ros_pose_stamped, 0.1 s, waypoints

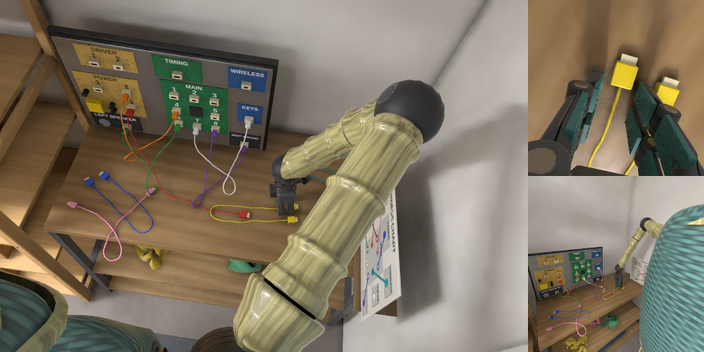R 585 -497 784, -1 -12 -99, -100 10 0, 35. Camera 33 -214 1954, 49 -17 -85, -21 -98 8
pose: {position: {x: 0.5854, y: -0.4967, z: 0.7841}, orientation: {x: 0.670, y: -0.740, z: 0.040, w: 0.042}}
gripper: {position: 0.0347}

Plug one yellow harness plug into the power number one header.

pose: {position: {x: 0.5847, y: -0.4972, z: 0.7800}, orientation: {x: 0.675, y: -0.736, z: 0.037, w: 0.041}}
